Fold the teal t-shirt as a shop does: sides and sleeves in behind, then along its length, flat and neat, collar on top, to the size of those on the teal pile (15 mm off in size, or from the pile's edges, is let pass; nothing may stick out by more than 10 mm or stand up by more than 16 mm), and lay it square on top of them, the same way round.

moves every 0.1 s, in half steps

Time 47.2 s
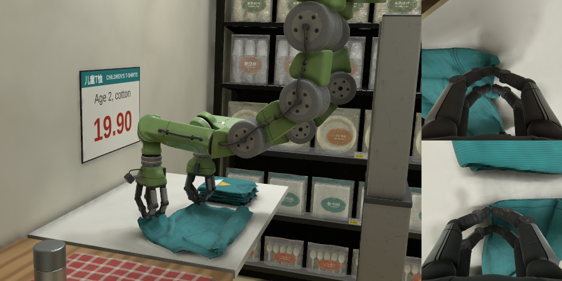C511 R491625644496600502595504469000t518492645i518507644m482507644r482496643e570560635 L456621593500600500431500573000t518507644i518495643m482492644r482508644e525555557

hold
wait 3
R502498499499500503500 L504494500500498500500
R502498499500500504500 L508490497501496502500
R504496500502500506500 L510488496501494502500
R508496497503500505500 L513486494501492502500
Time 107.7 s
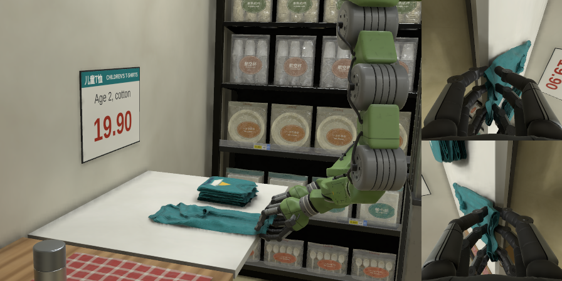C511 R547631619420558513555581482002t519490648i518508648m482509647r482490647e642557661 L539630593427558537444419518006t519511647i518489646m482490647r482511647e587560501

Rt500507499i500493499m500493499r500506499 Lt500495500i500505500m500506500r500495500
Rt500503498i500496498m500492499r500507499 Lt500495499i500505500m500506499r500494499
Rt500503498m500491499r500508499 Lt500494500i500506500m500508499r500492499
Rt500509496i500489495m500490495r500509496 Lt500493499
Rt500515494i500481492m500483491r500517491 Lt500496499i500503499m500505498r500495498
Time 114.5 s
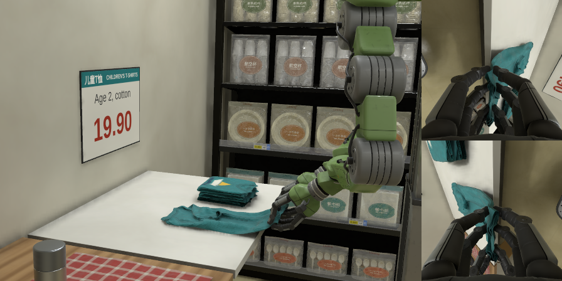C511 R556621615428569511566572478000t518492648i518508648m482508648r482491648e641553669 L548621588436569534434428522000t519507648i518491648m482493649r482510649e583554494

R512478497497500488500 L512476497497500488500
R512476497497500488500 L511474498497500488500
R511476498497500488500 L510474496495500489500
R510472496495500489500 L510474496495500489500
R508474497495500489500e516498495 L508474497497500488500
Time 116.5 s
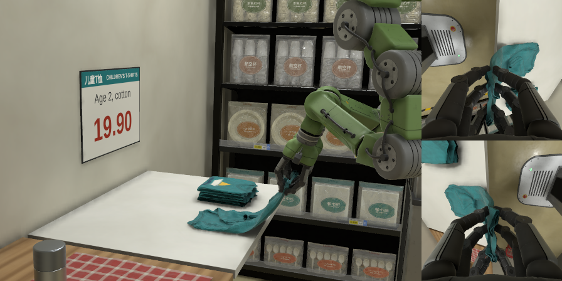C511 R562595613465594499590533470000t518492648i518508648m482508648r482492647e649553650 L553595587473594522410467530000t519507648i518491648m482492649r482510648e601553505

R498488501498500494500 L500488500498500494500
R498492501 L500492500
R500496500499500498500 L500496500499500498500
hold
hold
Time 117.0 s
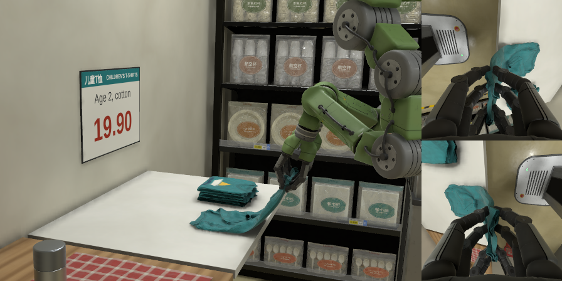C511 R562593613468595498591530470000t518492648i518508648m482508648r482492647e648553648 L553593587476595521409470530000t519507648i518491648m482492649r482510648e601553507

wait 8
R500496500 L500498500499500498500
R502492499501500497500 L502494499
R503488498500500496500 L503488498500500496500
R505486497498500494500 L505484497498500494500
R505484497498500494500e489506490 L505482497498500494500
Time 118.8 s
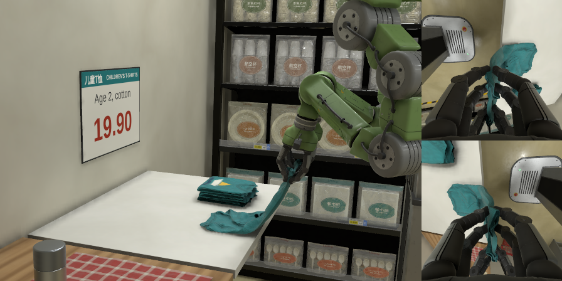C511 R564587612475597496593523470000t518492648i518508648m482508648r482492647e644553645 L555587585483597518407478531000t519507648i518491648m482492649r482510648e600554511

R503482498498500494500 L505482497498500494500
R505482497498500494500 L505482497498500494500
R506484498498500494500 L505482497498500494500
R506484498497500495500 L503484498497500495500
R503488498498500497500 L503488498497500495500
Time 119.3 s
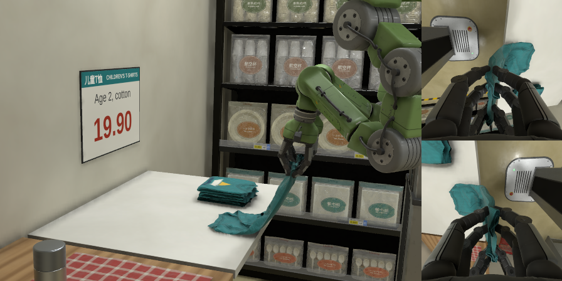C511 R566582611481598493594516469000t518492648i518508648m482508648r482492647e642551643 L557582585489598517406484531000t519507648i518491648m482492649r482510648e600552514

R502490499500500496500 L502492499
L502496499
hold
hold
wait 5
R497500499 L497500499
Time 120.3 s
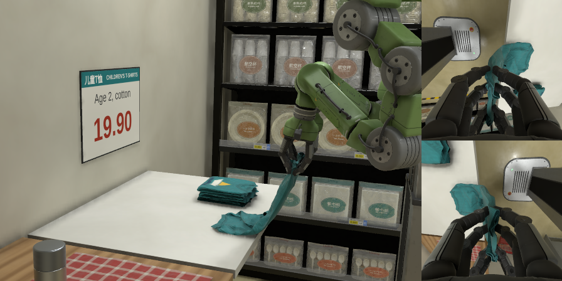C511 R566581611483598493594515469000t518492648i518508648m482508648r482492647e641551642 L557581585490598516406485531000t519507648i518491648m482492649r482510648e600551515

R494502502 L494502502499500498500
R489504505499500498500 L488504503500500496500
R484506505498500497500 L484506505500500496500
R480508506498500494500 L480508506500500496500
R477510505498500494500 L478510507497500495500
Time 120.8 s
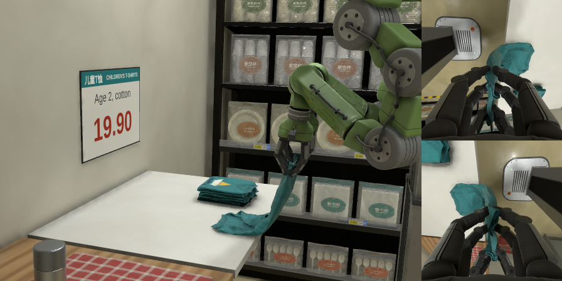C511 R563582612485599492594512469000t518492648i518508648m482508648r482492647e639551639 L554582585493599515406488531000t519507648i518491648m482492649r482509648e600551519

R475510506498500494500 L475510506497500495500
R474512507498500494500 L474510507498500494500
R475512509498500494500 L474512507498500494500
R477512508498500494500 L474512507498500494500
R474510507497500495500 L475512506498500494500
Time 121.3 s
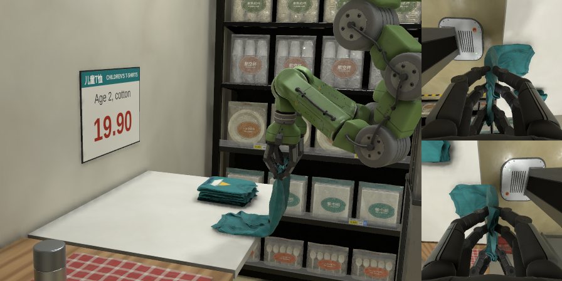C511 R557585613491599491595506469000t518492648i518508648m482508648r482492647e631552635 L548585587498599513405494531000t519507648i518491648m482492649r482509648e596552526

R474512507497500492500 L474510507497500492500
R475512509497500492500 L475512509497500492500
R475512509498500494500 L474512507498500494500
R475512509498500494500 L475512506498500494500
R477512508497500492500 L477512508497500492500
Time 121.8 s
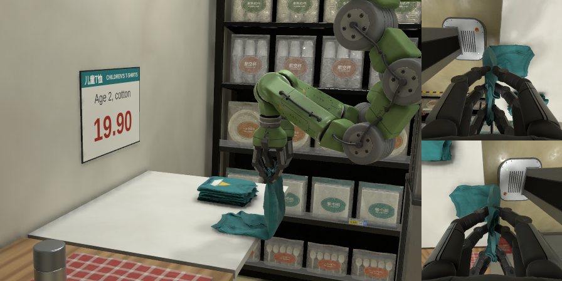C511 R550589616497599488595499469000t518492648i518508648m482509648r482492647e623552633 L541589589505599511405501531000t519507648i518491648m482492649r482509648e591552533

R477514508497500492500 L477514508497500492500
R477514508498500494500 L477514508498500494500
R477514508498502494500 L477514508498500494500
R478514507497500492500 L478516507497500492500e477492519
R478516507497500492500 L478516507497500492500
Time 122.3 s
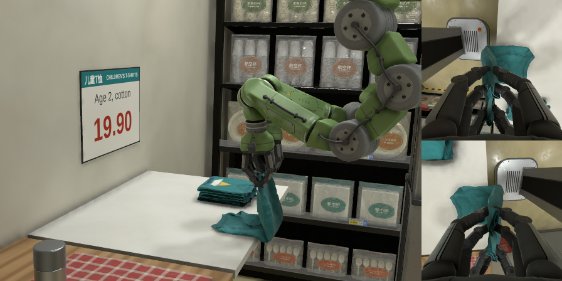C511 R543593618504599486595492469000t518492648i518508648m482509648r482492647e614551632 L535593591512599509405509531000t519507648i518491648m482492649r482509648e584551539

R478516507497500492500 L478516507497500492500
R481518507497500492500 L480518506497500492500
R481516507496500490500 L481516507496500490500
R481518507496500490500 L481518507496500490500
R481518507497500492500 L480518506497500492500
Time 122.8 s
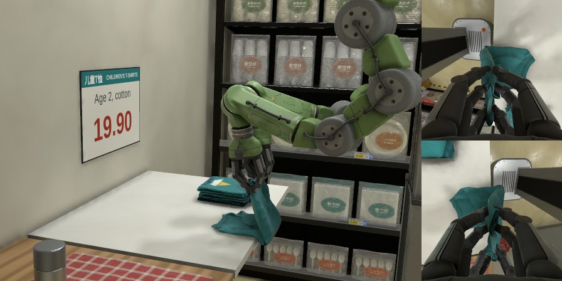C511 R537598620514597483593481470000t518492648i518508648m482509648r482492647e604550632 L529598593522597505407519531000t519507648i518491648m482492649r482509648e576550545

R483518506497500492500 L482518505497500492500
R484518505497500492500 L484518505497500492500
R488516503497500492500 L489514505497500492500
R489512502498500494500 L490512504498500494500
R492508503 L494508502
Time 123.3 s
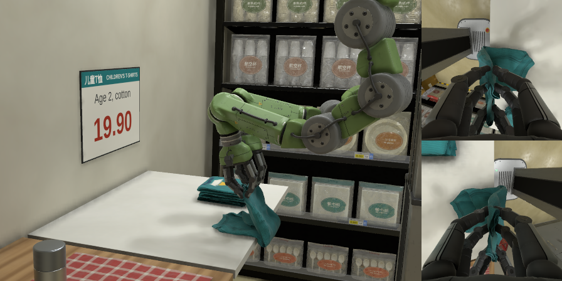C511 R533603621521596480592473470000t518492648i518508648m482509648r482492647e597550632 L524603595529596503409527530000t519507648i518491648m482492649r482509648e570550549

R497506502499500498500 L496506500499500498500
R500502500
hold
hold
hold
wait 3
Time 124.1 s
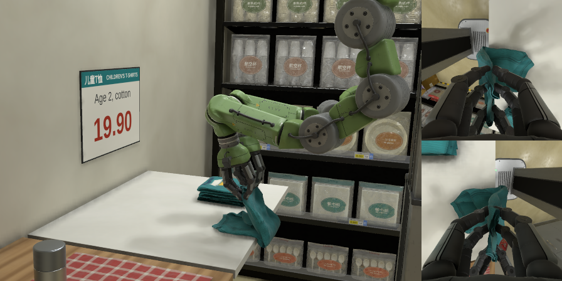C511 R532604621522595480591473470000t518492648i518508648m482509648r482492647e595550632 L524604595530595503409528530000t519507648i518491648m482492649r482509648e569550550

R500502500 L500502500
R498504501499500498500 L497504502501500497500
R495508503500500496500 L492508503500500496500
R492512505498500494500 L490512504498500494500
R489514505498500494500 L489514505498500494500
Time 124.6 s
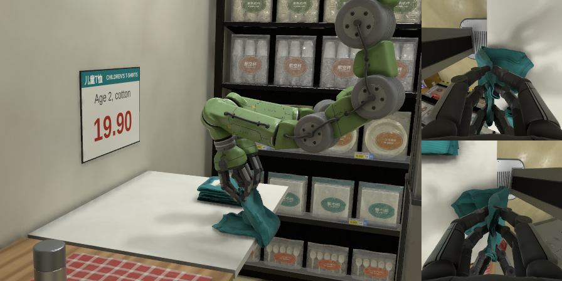C511 R531605622525595479591470471000t518492648i518508648m482509648r482492647e592550633 L522605596533594502410531530000t519507648i518491648m482492649r482509648e566550552

R487516506498502494500 L487516506498500494500
R487518506498502494500 L487518506497500495500
R487518506498500494500 L489518505497498495500
R489518505498500494500 L488518503498500494500
R489518505497500495500 L488518503498500494500
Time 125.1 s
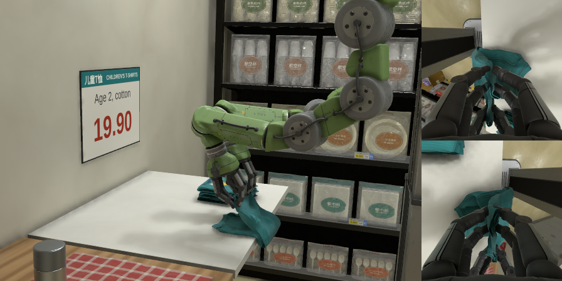C511 R527611624531592477588463471000t518492648i518508648m482509648r482492647e585550633 L518611597539592500412537529000t519507648i518491648m482492649r482509648e559550555

R488518503497500495500 L489518505498500494500
R488518503498500494500 L489518505498500494500
R489518505498500494500 L488520503498500494500
R489520505498500494500 L489520505498500494500
R489520505498500494500 L489518505498500494500
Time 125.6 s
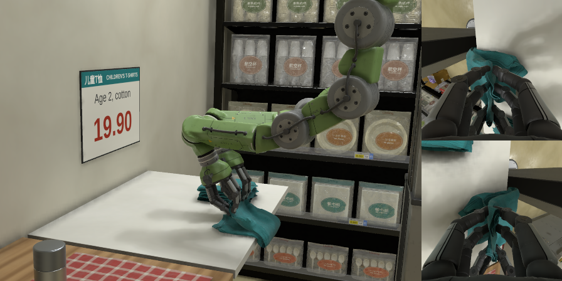C511 R523616625537590475586457472000t518492648i518508648m482509648r482492647e578549635 L515616599545589498415544529000t519507648i518491648m482492649r482509648e552549559

R490520504498500494500 L489518505
R490520504498500497500 L489520502498500497500
R492520503498500497500 L491520501497500495500
R492520503500500496500 L494520502498500494500
R494520502500500496500 L494520502500500496500
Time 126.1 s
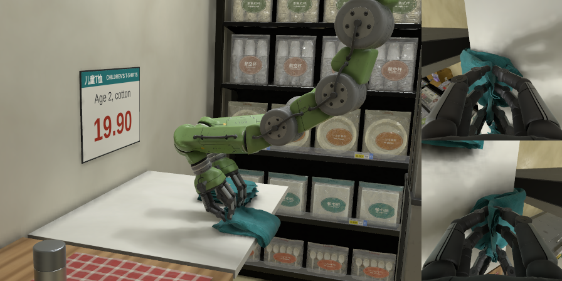C511 R521622626541587474584453473000t518492648i518508648m482509648r482492647e570548636 L512621599549587496417548528000t519507648i518491648m482492649r482509648e546548563

R496518500498500497500 L496520500
R498516501 L498516501499498498500
R501512502 L502512499
R503508501500500500500 L502508499500500500500
hold
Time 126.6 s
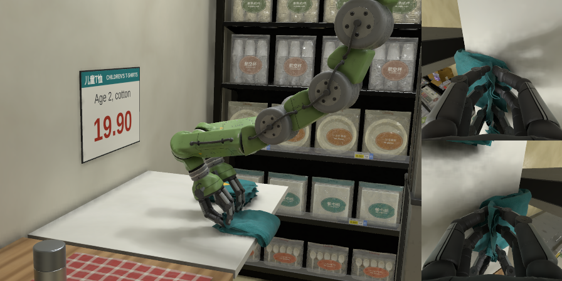C511 R520626626543586473583450473000t519492648i518508648m482509648r482492647e567547636 L511626600551586496418550527000t519507648i518491648m482492649r482509648e543547564

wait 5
L503498498
hold
hold
hold
R502502499501500502500 L502502499501500502500
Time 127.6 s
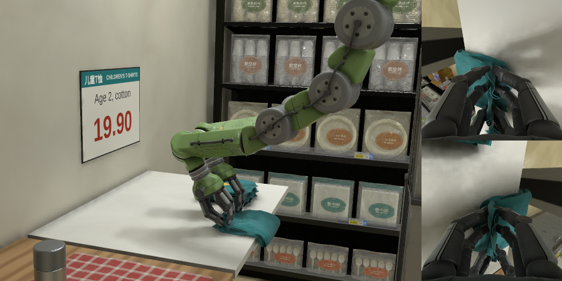C511 R520626626543586473583451473000t518492648i518508648m482509648r482492647e567547636 L511626600551586496418550527000t519507648i518491648m482492649r482509648e543547564

R503506501502500503500 L502504499500500504500
R504506500502500506500 L503506498502500506500
R503506498502500506500 L504506500502500506500
R504508500502500506500 L504506500502500506500
R503506501502500506500 L503506498502500506500
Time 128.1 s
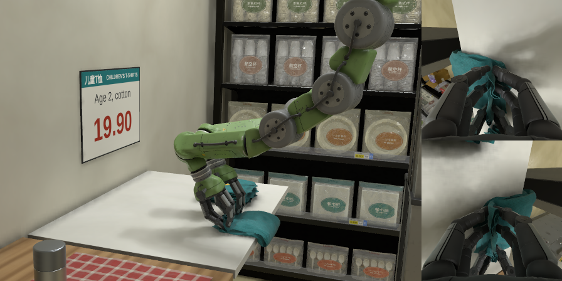C511 R520628626539588474585455473000t518492648i518508648m482509648r482492647e569550636 L512628600547588497415545528000t519507648i518491648m482492649r482509648e546550563

R500504500 L500504500502500503500
R497502499501500502500 L497502499
R496500500 L496500500
R495498503 L494500502
R493498504 L494500502
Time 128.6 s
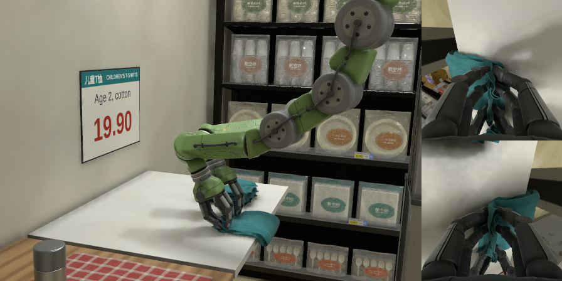C511 R519629626537589475586456472000t519492648i518508648m482509648r482492647e569550636 L510629600545589498415544528000t519507648i518491648m482492649r482509648e545550563

R492498503 L494498502
R494500502 L492498503
R494498502 L492498503
R494498502 L494500502
R495500503 L494498502
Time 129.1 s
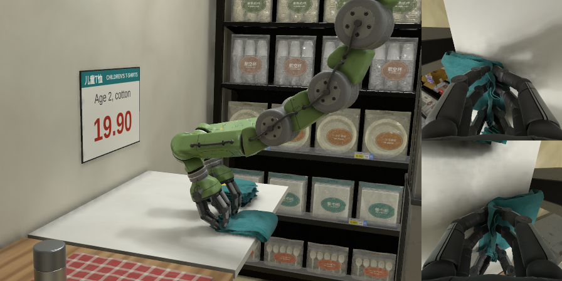C511 R517628627537589475586456472000t519492648i518508648m482509648r482492647e566548636 L508629601545589498415544528000t519507648i518491648m482492649r482509648e543548564

R495500503 L496498500
R497498502 L497500499
R500498500 L500500500
hold
hold
L502498499
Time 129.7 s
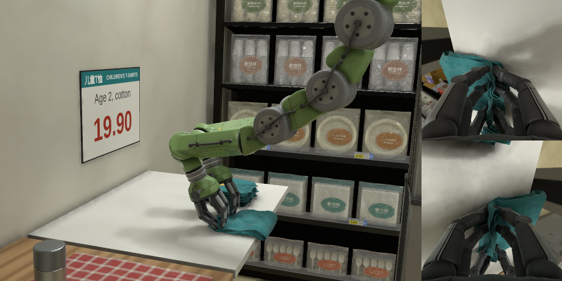C511 R516629627537589475586456472000t519492648i518508648m482509648r482492647e565547636 L507629601545589498415544528000t519507648i518491648m482492649r482509648e542547565

hold
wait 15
R502496499 L502496499
R502492499 L502492499
R503488501 L502488499
R503488501m500476487r500522489 L502488499
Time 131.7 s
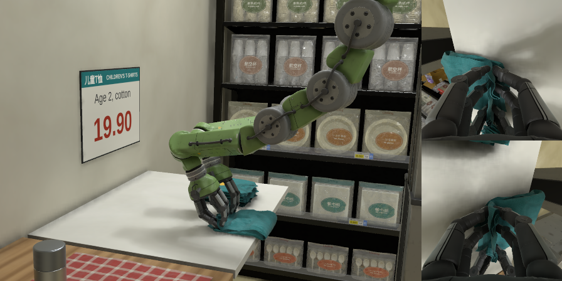C511 R515627627537589475586457472000t519492648i518508648m482509648r482492647e566547636 L507627601545589498415544528000t518507648i518491648m482492649r482509648e542547564

R498490501t500512494i500482491m500483491r500516492 L497488502t500488493i500519490m500520489r500482491
R492490503t500502497i500496496m500495496r500503497 L494490502t500499497i500505496m500505495r500495496
Rt500495499i500505498m500504498r500495499 L496494500t500507499i500496498m500495497r500504499
Rt500500499i500500499m500499499r500499500 L498498501t500500499i500501499m500501497r500499499
R500498500t500495500i500506500m500505499r500494500 L500498500t500505500i500495500m500496498r500504500
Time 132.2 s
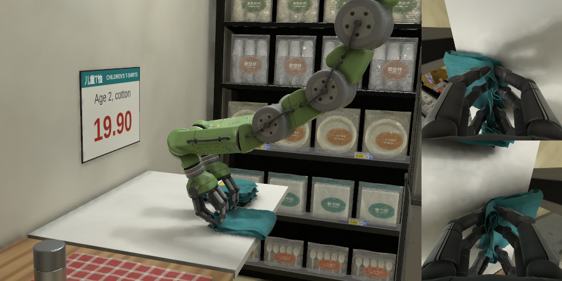C511 R514626628537589475586456472005t519489647i518510646m482511647r482490646e564546637 L505626602545589498415544528004t518511647i518490646m482489647r482511647e541546565

R498494501t500497500r500496501 L500494500r500504500
R498494501t500492500i500509500m500508500r500492500 L498494501t500509500i500491500m500490499r500510500
R498496501t500498500i500502500m500502500r500498500 L498496501t500502500i500497500m500497500r500503500
R498496501t500494500i500506500m500506500r500494500 L498496501t500506500i500494500m500494501r500506500
R498496501t500498500i500502500m500503500r500498500 L497496499t500503500m500498501r500502500
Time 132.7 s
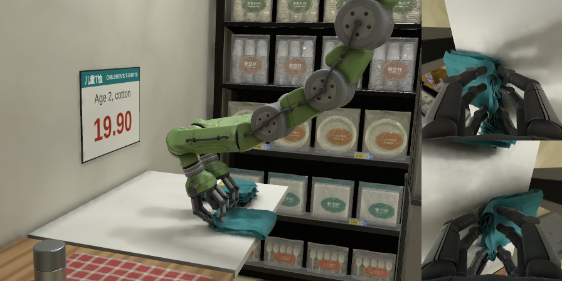C511 R513625628537589475586456472017t518483647i518516647m482516646r482484647e563545637 L505625602545589498415544528016t518516646i518484647m482483646r482517647e540546566

R498496501t500493500i500507500m500507500r500493500 L497494499t500507500i500493500m500494501r500507500
R498496501t500498500i500502500m500502500r500498500 L498496501t500502500i500497500m500498500r500502500
R498494501t500494500i500506500m500506500r500493500 L498496501t500506500i500494500m500493500r500506500
R498494501 L500496500m500495500
Ri500504500r500496500 L499496498i500496500
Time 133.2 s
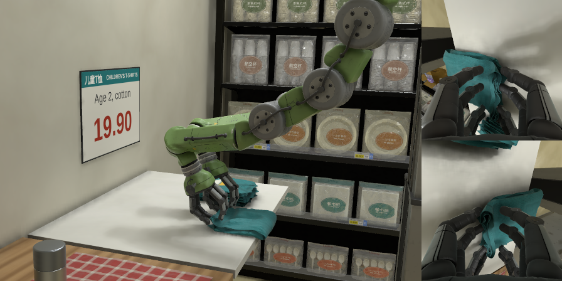C511 R512624629537589475586456472031t518476647i518523647m482523647r482476647e562545637 L503624602545589498415544528031t518524647i518477647m482476647r482523647e539545566

hold
Rm500501500
hold
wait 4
R500496500501500502500 L500496500501500502500
R497494502502500503500 L498494501500500504500
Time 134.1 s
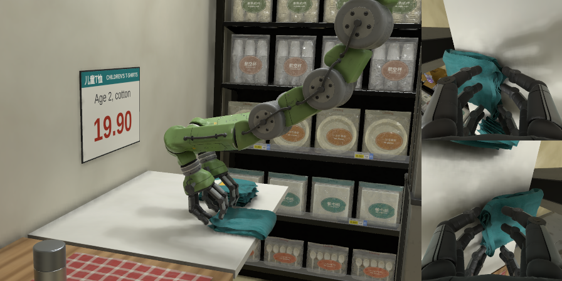C511 R511624629537590475586457472034t518475647i518525647m482525647r482475647e562545637 L503624602545590498414543528035t518525647i518475647m482475647r482525647e538545566

R494492502503500508500 L494492502503500508500
R490492504502500511500 L492492503504500510500
R490494504503500512500 L490492504505500511500
R488494503505500511500 L490494504503500512500
R491496501505500511500 L490496504503500512500
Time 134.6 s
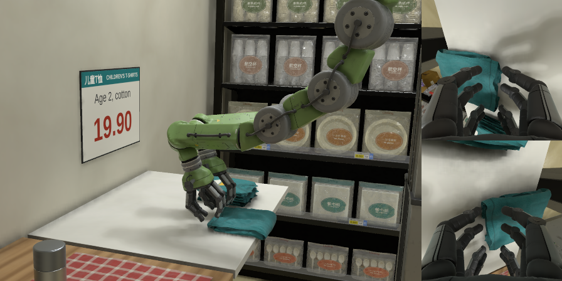C511 R508623630529593478589465471034t518475647i518525647m482525647r482475647e565546637 L500623603537593501411535529035t518525647i518475647m482475647r482525647e542547564

R492496503503500512500 L492496503503500512500
R495498503504500514500 L494498502504500514500
R497498502504502514500 L497500499506500513500
R500502500504500514500 L498502501504500514500
R500504500505500516500 L500504500505500516500
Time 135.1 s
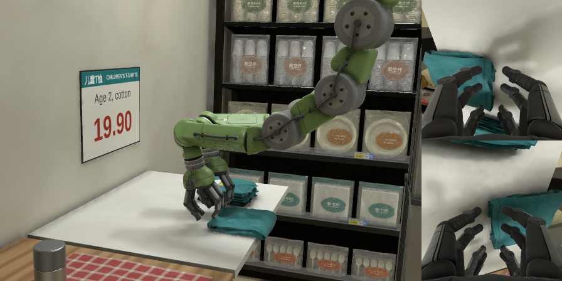C511 R506623631516597482593479470034t518475647i518525647m482525647r482475647e571550636 L497623604524597504407522531035t518525647i518475647m482475647r482525647e547550562

R502508499506500517500 L500508500506500517500
R502512499506500517500 L502512499506500517500
R502512499505500516500 L502514499505500516500
R502512499504500514500 L503514498504500514500
R502512499503500512500 L502512499505500511500
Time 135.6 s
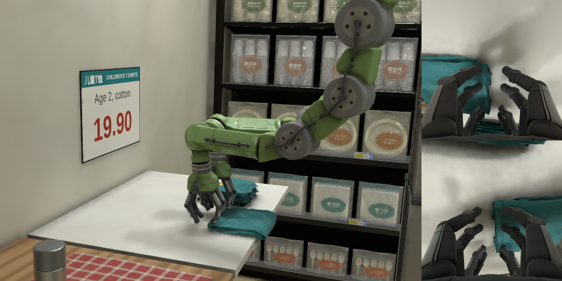C511 R506626631503599487595493469034t518475647i518525647m482525647r482475647e580555634 L497627604511599509405507531035t518525647i518475647m482475647r482525647e555555558

R503510501503500508500 L502510499503500508500
R503508501502500506500 L502508499502500506500
L503504501
R502502499
hold
hold
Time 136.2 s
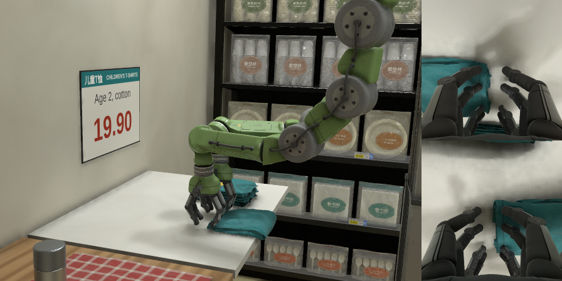C511 R506628631499599487595497469034t518475647i518525647m482525647r482475647e583557634 L497628604507599510405504532035t518525647i518475647m482475647r482525647e557557556

hold
R503494501 L502494499
R503488501501500502500 L502488499501500502500
R504482500 L502482499
R503476498501500502500 L504476500501500502500
R503472498501500502500 L504470500499500503500
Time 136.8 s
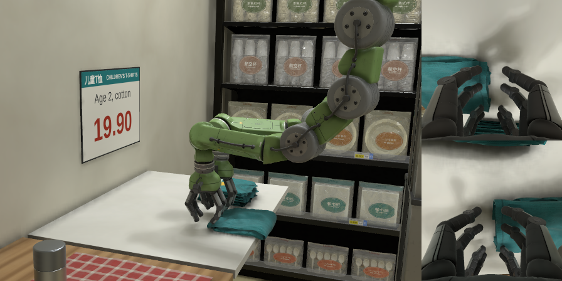C511 R506625631498599488595498469034t518475647i518525647m482525647r482475647e584557634 L497625604506599511405502532035t518525647i518475647m482475647r482525647e558557556

R504470500500500504500 L505470497500500504500
R508470497502500506500 L508472497502500506500
R512474497503500508500 L511474495503500508500
R517474494505500511500 L517474494505500511500
R525476491504500514500t500498500i500502500m500502500r500498500 L523476492504500514500t500501500i500498500m500498500r500502500
